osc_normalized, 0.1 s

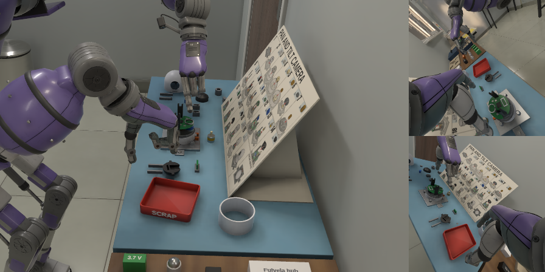R 536 -246 153, 0 0 -100, 82 57 -1, 46, tips 15 5 124, 15 88 125, 7 44 74, -10 40 66. L 553 32 132, 10 3 -99, -18 98 1, 69, tips 16 11 123, 15 -101 125, 6 -44 74, -10 -40 66. Base. Camera 721 -887 633, -11 83 -55, 98 17 6

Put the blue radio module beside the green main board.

[0.000, 0.000, 0.000, 0.000, 0.000, 0.000, 0.04, 0.000, 0.000, 0.000, 0.000, 0.000, 0.000, 0.000, 0.000, 0.000, 0.000, 0.000, 0.000, -0.001, 0.006, 0.000, 0.000, 0.000, 0.000, -0.29, -0.006, -0.052, 0.007, 0.000, 0.041, 0.011, 0.000, 0.000, 0.000, 0.000, 0.000, 0.000, 0.000, 0.000, 0.000]
